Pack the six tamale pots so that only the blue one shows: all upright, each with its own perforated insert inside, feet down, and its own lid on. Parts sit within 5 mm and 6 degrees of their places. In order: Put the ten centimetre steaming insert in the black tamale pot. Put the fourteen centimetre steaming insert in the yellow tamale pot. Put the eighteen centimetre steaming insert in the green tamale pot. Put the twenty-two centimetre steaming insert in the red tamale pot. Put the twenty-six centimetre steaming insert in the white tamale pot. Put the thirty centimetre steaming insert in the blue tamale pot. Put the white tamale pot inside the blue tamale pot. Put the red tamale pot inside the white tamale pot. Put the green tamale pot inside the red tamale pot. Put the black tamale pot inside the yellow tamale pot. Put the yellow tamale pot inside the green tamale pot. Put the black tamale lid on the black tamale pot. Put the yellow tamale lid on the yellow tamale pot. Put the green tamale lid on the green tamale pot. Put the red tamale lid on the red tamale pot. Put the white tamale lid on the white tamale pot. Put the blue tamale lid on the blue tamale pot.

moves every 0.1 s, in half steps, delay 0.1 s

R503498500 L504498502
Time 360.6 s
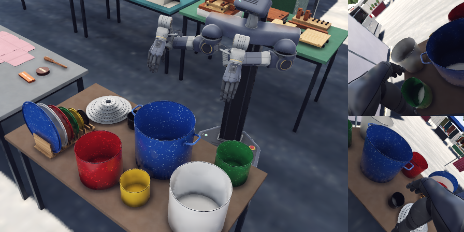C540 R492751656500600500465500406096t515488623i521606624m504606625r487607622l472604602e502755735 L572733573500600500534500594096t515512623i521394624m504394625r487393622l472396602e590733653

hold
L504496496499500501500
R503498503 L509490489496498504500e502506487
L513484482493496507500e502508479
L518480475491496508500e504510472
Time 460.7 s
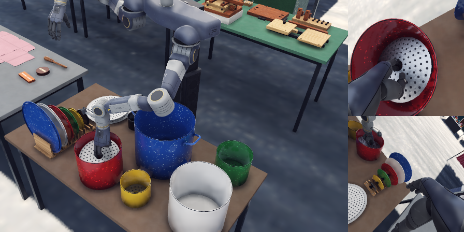C540 R364710662504599514472514405096t515488623i521606624m504606625r487607622l472604602e413686734 L430804550523584548530447579030t523424600i525370609m505390624r490462559l479463554e498716525

L503588497i506494495e486546526
L503570500i506494494m498503501e489538524
L503548500e491526517
L503522500
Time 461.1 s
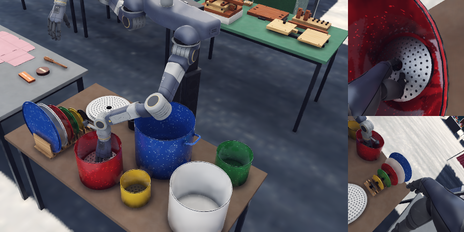C540 R364710662504599514472514405096t515488623i521606624m504606625r487607622l472604602e413686734 L430822550523584548530447579032t523424600i525367607m506388624r490462559l479463554e495726531

hold
Li505496496
Li505497497m497504501
Li505498498
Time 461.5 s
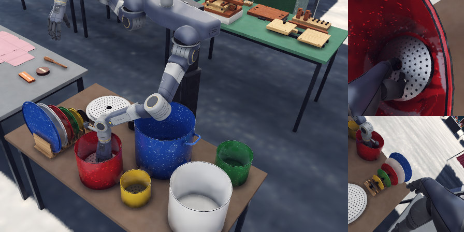C540 R364710662504599514472514405096t515488623i521606624m504606625r487607622l472604602e412686734 L430824550523585548530447579032t523424600i525367607m506388624r490462559l479463554e494727532

Li505499499
L501498499i505500500
L501496499i504500501
Li503500500
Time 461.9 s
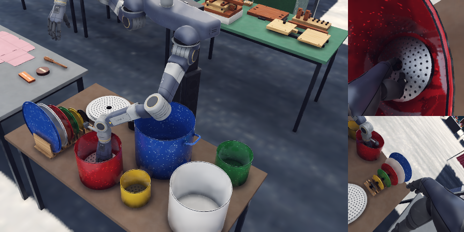C540 R364710662504599514472514405096t515488623i521606624m504606625r487607622l472604602e412686734 L430824550523585548530447579031t523424600i526369608m506388624r490462559l479463554e494727532

Li502498498
Li501493495
Li500493495m498503501
Li500494494m498504501
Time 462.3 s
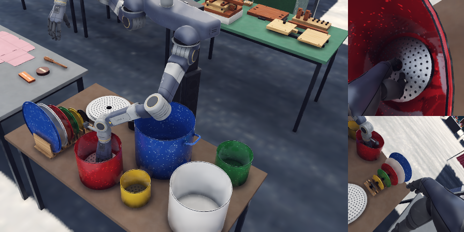C540 R364710662504599514472514405096t515488623i521606624m504606625r487607622l472604602e412686734 L430824550523585548530447579032t523424600i524367608m506388624r490462559l479463554e494727531

Li503495495
Li505494494
Li506495495m497504501
L501502499i509494494
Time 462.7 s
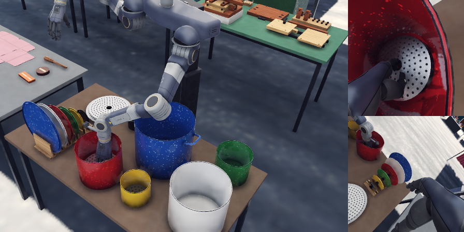C540 R364710662504599514472514405096t515488623i521606624m504606625r487607622l472604602e412686734 L430824550523585548530447579033t523424600i523366606m506388624r490462559l479463554e494727531

L499514493i510495495
L497520491i510497497
L500512494i510497497
hold
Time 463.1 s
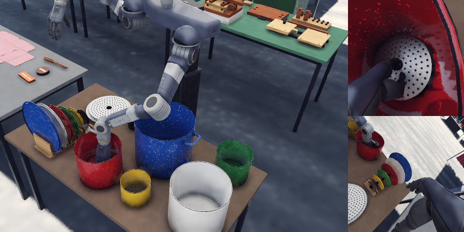C540 R364710662504599514472514405096t515488623i521606624m504606625r487607622l472604602e412686734 L429827549523585548530447579033t523424600i525366607m507387624r490462559l479463554e494729533

hold
L501498499i508494494
Li507492492
L501498499i504496496m497502501
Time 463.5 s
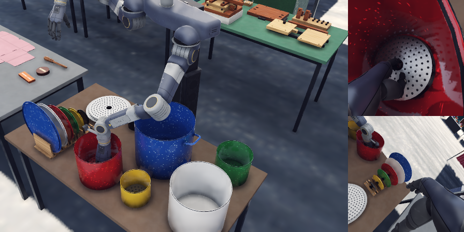C540 R364710662504599514472514405096t515488623i521606624m504606625r487607622l472604602e412686734 L429827549523585548530447579032t523424600i526367607m507387624r490462559l479463554e494729533

Li499504504m497496500
Li496504504m497494499
Lm497492498
Li498502502m500492497
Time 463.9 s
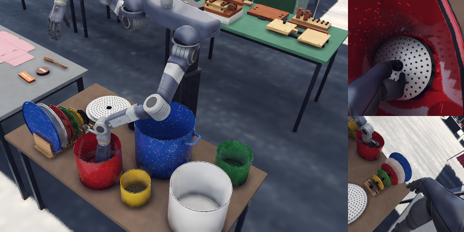C540 R364710662504599514472514405096t515488623i521606624m504606625r487607622l472604602e412686734 L429827548523585548530447579034t523424600i523370611m505382623r490462559l479463554e493729533

Li499502501m502496498
Li498502501m503503500
Li498502501m502505501
Li498502501m500504502
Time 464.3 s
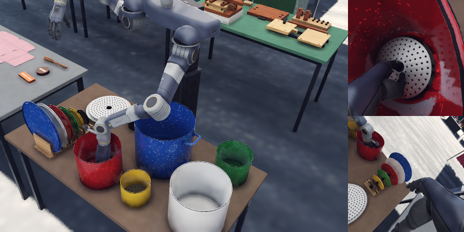C540 R364710662504599514472514405096t515488623i521606624m504606625r487607622l472604602e412686734 L429827548522585548530447579034t523424600i521373612m507379621r490462559l479463554e494729533

Lm499502502
Lm498501501
hold
hold
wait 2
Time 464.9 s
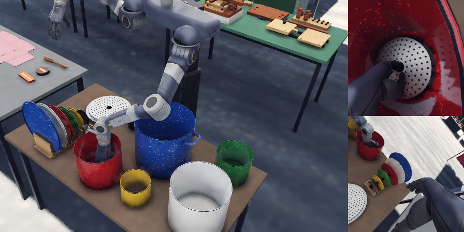C540 R364710662504599514472514405096t515488623i521606624m504606625r487607622l472604602e412686734 L429827548522585548530447580031t523424600i520375613m505382623r490462559l479463554e494729533

L503500500
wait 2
L500498500
L496498498
L493498498
L494498497
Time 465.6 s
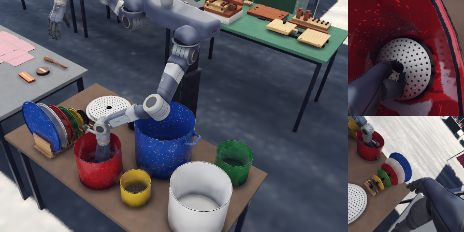C540 R364710662504599514472514405096t515488623i521606624m504606625r487607622l472604602e412686734 L428827548522585548530447579031t523424600i520375613m505382623r490462559l479463554e493729533

L500498503i500500501
L505498506i499501501
L508498506
L508500506
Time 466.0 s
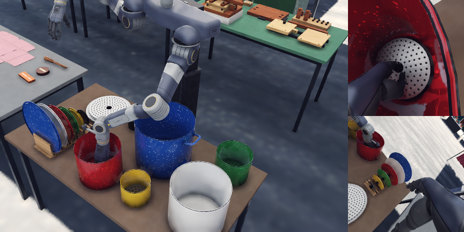C540 R364710662504599514472514405096t515488623i521606624m504606625r487607622l472604602e412686734 L428827549522585548530447580031t523424600i519375614m505382623r490462559l479463554e492729533

L507500504
Lm499500501
Lm499501501
Lm499501501
L503498500m499502501
